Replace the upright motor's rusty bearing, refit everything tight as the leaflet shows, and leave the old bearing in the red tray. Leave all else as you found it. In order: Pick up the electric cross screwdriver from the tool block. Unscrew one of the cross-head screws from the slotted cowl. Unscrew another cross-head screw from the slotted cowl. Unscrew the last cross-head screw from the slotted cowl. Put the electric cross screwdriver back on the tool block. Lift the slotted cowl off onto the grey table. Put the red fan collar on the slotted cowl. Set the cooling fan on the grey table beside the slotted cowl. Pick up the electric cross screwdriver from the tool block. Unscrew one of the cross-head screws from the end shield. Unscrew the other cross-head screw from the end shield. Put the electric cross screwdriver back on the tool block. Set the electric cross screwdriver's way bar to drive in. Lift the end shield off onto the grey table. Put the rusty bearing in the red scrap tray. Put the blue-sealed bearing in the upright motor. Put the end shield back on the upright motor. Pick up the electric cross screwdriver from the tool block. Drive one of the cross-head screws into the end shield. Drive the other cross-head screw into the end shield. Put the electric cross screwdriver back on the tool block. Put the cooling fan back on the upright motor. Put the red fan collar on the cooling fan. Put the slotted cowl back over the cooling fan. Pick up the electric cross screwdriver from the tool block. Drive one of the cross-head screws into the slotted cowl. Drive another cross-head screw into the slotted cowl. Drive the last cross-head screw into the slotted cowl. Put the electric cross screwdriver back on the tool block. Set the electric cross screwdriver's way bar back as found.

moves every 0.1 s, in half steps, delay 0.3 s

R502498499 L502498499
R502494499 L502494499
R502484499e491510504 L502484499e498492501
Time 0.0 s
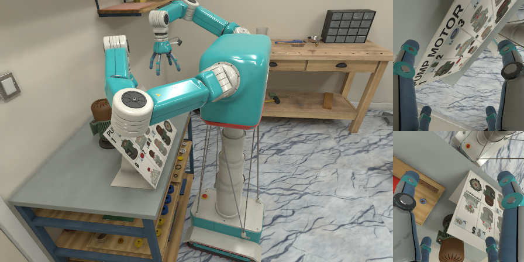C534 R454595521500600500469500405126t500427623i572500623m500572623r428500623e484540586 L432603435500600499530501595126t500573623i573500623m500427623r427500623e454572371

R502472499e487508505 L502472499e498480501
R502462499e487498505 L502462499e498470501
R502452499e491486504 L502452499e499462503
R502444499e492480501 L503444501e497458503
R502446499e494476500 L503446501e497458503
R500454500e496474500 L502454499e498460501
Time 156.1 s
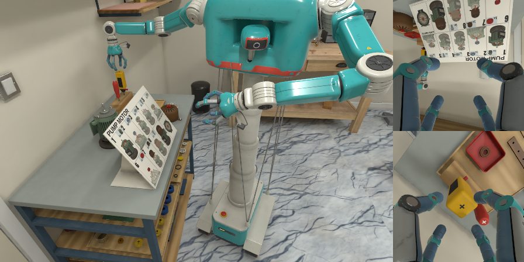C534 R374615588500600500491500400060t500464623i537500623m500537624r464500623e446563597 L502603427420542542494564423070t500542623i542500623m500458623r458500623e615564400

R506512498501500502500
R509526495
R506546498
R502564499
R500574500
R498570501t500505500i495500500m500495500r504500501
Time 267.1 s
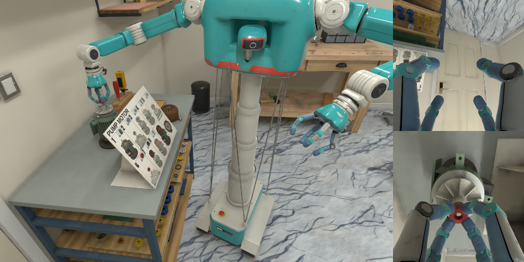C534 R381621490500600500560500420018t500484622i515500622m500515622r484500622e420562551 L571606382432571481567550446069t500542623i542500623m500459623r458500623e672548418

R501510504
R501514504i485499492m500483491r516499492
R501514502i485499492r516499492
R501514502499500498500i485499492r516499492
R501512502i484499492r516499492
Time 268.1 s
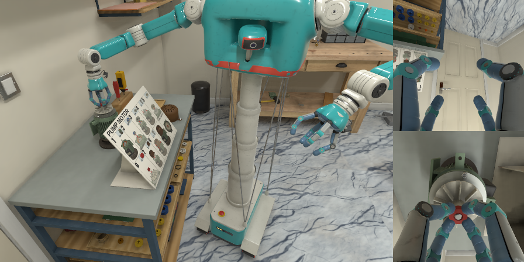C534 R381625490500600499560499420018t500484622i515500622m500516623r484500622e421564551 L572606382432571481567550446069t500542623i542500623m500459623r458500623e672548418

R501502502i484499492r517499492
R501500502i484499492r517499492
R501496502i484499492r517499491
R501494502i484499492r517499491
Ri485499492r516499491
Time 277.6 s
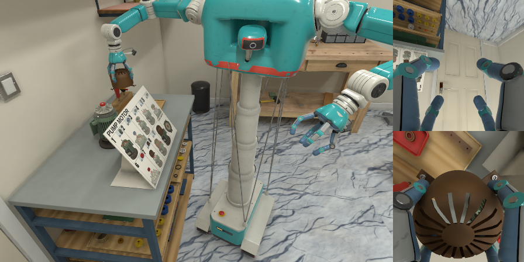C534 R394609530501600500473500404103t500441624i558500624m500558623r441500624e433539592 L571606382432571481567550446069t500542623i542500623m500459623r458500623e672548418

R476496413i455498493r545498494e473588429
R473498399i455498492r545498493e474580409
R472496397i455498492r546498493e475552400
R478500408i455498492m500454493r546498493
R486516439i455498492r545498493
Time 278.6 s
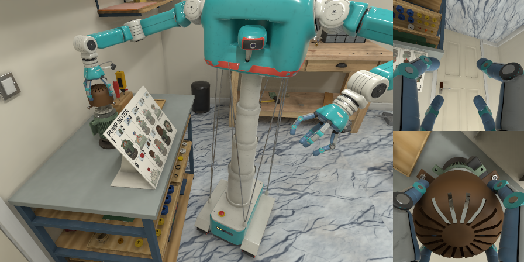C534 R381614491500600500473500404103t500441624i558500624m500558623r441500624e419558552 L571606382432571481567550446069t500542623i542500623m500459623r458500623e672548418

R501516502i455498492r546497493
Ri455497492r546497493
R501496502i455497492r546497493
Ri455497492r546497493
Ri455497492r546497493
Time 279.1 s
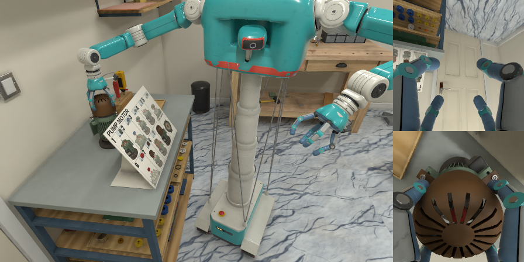C534 R380625490500600500473500404103t500441624i558500624m500558623r441500624e421564551 L571606382432571481567550446069t500542623i542500623m500459623r458500623e672548418

R503502501i455497492r546497493
R503510501500498500500i455497492r546497493
R503514501i455497492r546497493
R503512501i455497492r546497493
R503506501t500527499i455497492r546497493
R501500502i455497492r546497493
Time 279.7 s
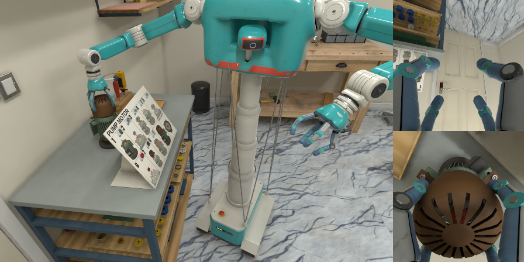C534 R381626490500600500474500404103t500441624i558500624m500558623r441500624e421565551 L571606382432571481567550446069t500542623i542500623m500459623r458500623e672548418

Ri455497492r546497493
Ri455497492r546497493
Ri455497492r546497493
Ri455497492r546497493
Ri455497492r546496493
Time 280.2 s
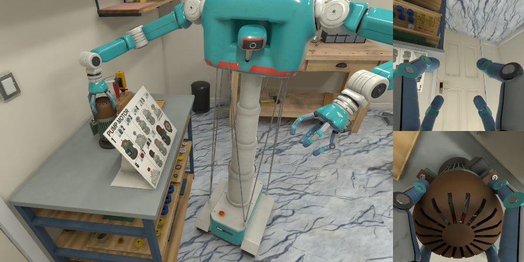C534 R381629491500600500474500403103t500441624i558500624m500558623r441500624e421566550 L571606382432571481567550446069t500542623i542500623m500459623r458500623e672548418

R500500500i455496492r546496493
R500502500i455496492r546496493
R501502502i455496492r546496493
R501502502i455496492r546496493
Ri455496492r546496493
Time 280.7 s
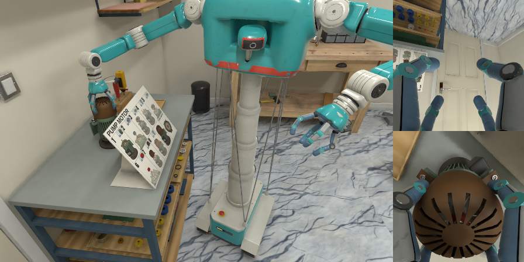C534 R381629490500600500474500403103t500441624i558500624m500558623r441500624e421566550 L571606382432571481567550446069t500542623i542500623m500459623r458500623e672548418

Ri455496492r546496493
Ri455496492r546496493
Ri455496492r546496493
Ri455496492r546496493
Ri455496492r546496493
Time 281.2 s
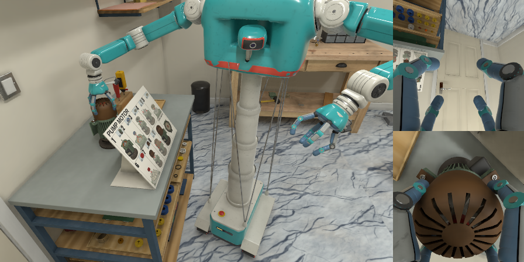C534 R381630490500600500474500403103t500441624i558500624m500558623r441500624e422567550 L571606382432571481567550446069t500542623i542500623m500459623r458500623e672548418

R503498501i455496492r546496493
Ri455496492r546496493
R501502502i455496492r546496493
R501502502t500522500i463497496m500462496r538497497
R501502502t500508501i485499501m500485501r515499501
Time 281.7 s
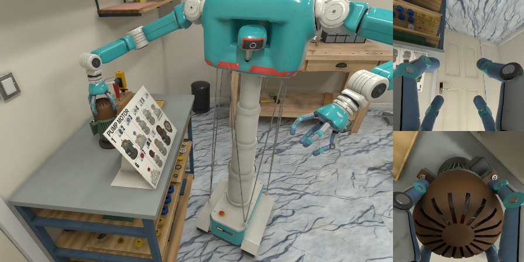C534 R381630490500600500474500403103t500441624i558500624m500558623r441500624e422567550 L571606382432571481567550446069t500542623i542500623m500459623r458500623e672548418

Rt500499500i501500500m500501500r499500500
Rt500498500i502500500m500502500r498500500
Rt500497500i503500500m500503500r497500500
Rt500496500i503500500m500503500r496500500
Rt500492499i508500500m500508500r492500500
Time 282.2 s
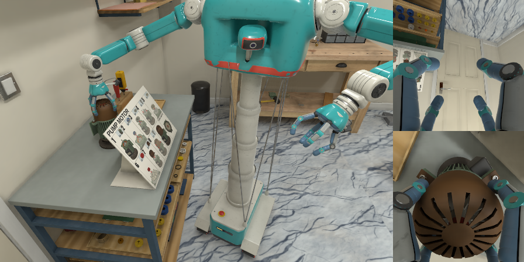C534 R381631491500600500474500403106t500440624i559500624m500559623r440500624e422567550 L571606382432571481567550446069t500542623i542500623m500459623r458500623e672548418

Rt500494499r494500500
hold
hold
R502488499498498501500
R501474502
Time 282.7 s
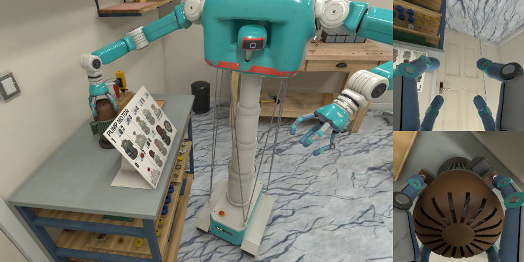C534 R381631491500600500474500403122t500432623i567500624m500567623r432500623e422567550 L571606382432571481567550446069t500542623i542500623m500459623r458500623e672548418

R501452502
R501434502
R500426504
R500432511t500505500i496500500m500495500r503500500
R499452530t500513500i489500500m500488500r511500500
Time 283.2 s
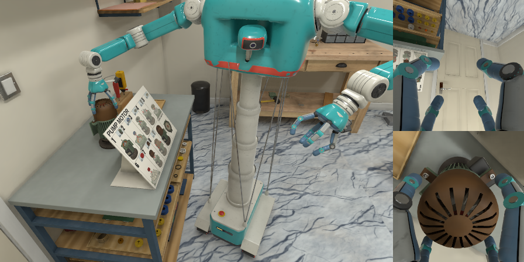C534 R381626491500600499475499403125t500431623i569500623m500569623r431500623e421565551 L571606382432571481567550446069t500542623i542500623m500459623r458500623e672548418

R497476555500498500500i489500500m500488500r511500500
R494488575500496500500t500509500i490500500m500488500r510500500
R494494588499496498500t500505500i490500499m500488500r510500499
R495498594499496498500t500504500i489500500m500488500r511500500
R493500595500496500500t500505500i489500500m500488500r511500500
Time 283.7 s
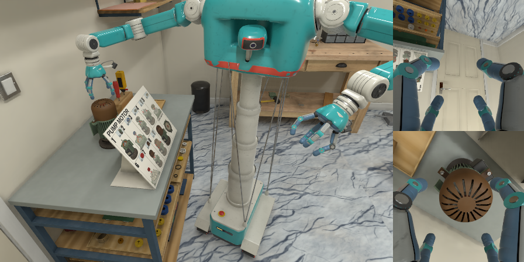C534 R380612497499600499475499403105t500441623i560500624m500560623r440500624e420557559 L571606382432571481567550446069t500542623i542500623m500459623r458500623e672548418

R493498596502496499500t500506500i488500500m500488500r512500500
R493498596502496499500t500507500i488500500m500494500r512500500
R493498595500496500500t500508500i495500500m500495500r505500500
R493498595500496500500t500508500i495500500m500496500r505500500
R493498596500496500500t500510500r503500500
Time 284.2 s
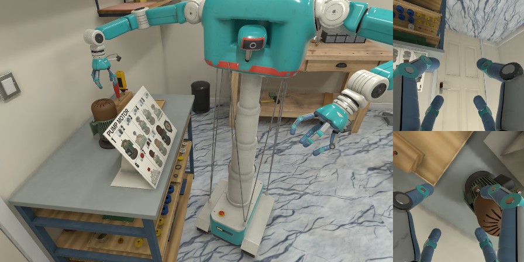C534 R379612522500600499479499402081t500449623i546500623m500543623r454500623e425547577 L571606382432571481567550445069t500542623i542500623m500459623r458500623e672548418

R493498596500496500500t500506499i487500498m500489498r513500498
R493500596502496499500t500502500i498500500m500499500r502500500
R493500596503496501500t500506499i492500498m500492498r508500498
R493498595503496501500t500501501i504500501m500504501r496500501e528500534
R493498596500496500500t500501500e524500529
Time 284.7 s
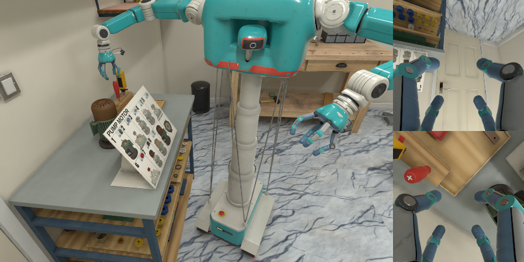C534 R377612547500600499483499401061t500462623i536500623m500536623r464500623e433540591 L571606382432571481567550445069t500542623i542500623m500459623r458500623e672548418

R493500595500496500500i505500501r495500501
R493500595502496499500
R494504586502496499500
R496508568500496500500
R497514544
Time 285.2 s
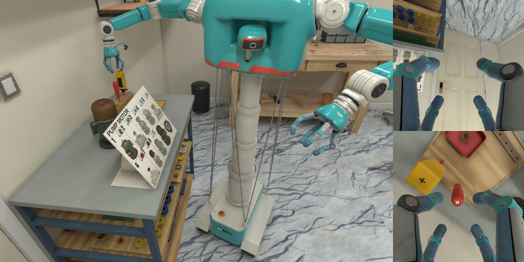C534 R375612573500600499487499401059t500464623i535500623m500536623r464500623e440541600 L571606382432571481567550445069t500542623i542500623m500459623r458500623e672548418

R498516518
R500510504
hold
R500498500
hold
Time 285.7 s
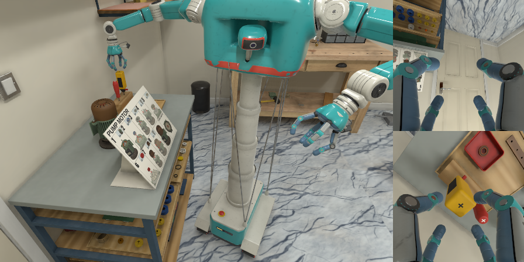C534 R374615588500600499490499401060t500463623i537500623m500537623r463500623e443544602 L571606382432571481567550445069t500542623i542500623m500459623r458500623e672548418

hold
hold
hold
R500498500
hold
